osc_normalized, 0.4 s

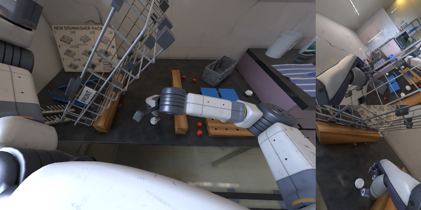R 389 122 80, 0 0 -100, 71 71 0, 33, tips 15 13 124, 15 80 125, 6 43 74, -10 40 66, -21 39 59. L 527 189 478, 16 -59 -79, -20 77 -61, 0, tips 15 -43 123, 23 -48 125, 6 -45 122, -10 -43 56, -22 -42 51. Base. Camera 124 23 513, 59 17 -79, 28 -96 0

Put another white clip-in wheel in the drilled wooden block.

[0.005, -0.002, -0.222, 0.000, 0.000, 0.000, 0.30, 0.000, 0.000, 0.000, 0.000, 0.000, 0.000, 0.000, 0.000, 0.000, 0.000, 0.000, 0.000, 0.000, 0.000, 0.000, 0.000, 0.000, 0.000, 0.000, 0.000, 0.000, 1.00, 0.000, 0.000, 0.000, 0.000, 0.000, 0.000, 0.000, 0.000, 0.000, 0.000, 0.000, 0.000, 0.000, 0.000, 0.000, 0.000, 0.000, 0.000]
